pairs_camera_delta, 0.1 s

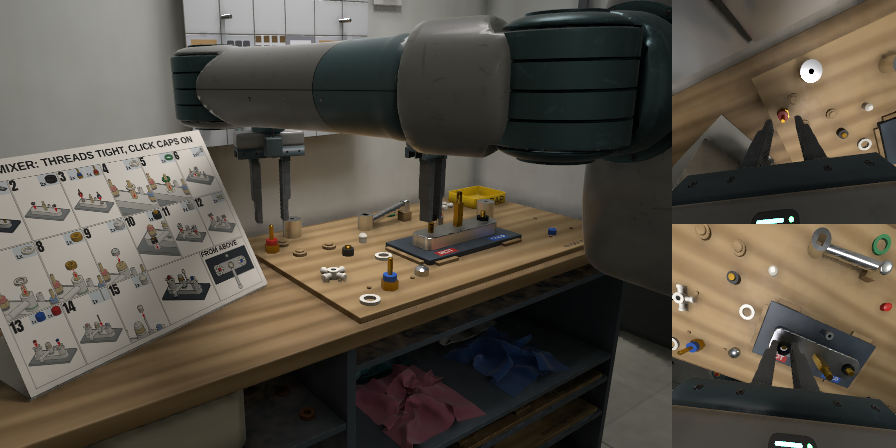R 187 -21 1113, 0 95 30, 65 -23 73, 24. L -127 -18 1115, 1 96 29, 94 -10 32, 40. Base. Camera 398, 0 -96 -29

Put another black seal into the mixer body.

R: position x=+0 y=+3 z=+1 grip=-24 | L: position x=-1 y=+5 z=+2 rotation rx=+0.0 ry=+0.0 rz=+0.1 | base forward=+0 left=+0 turn_left=+0.0
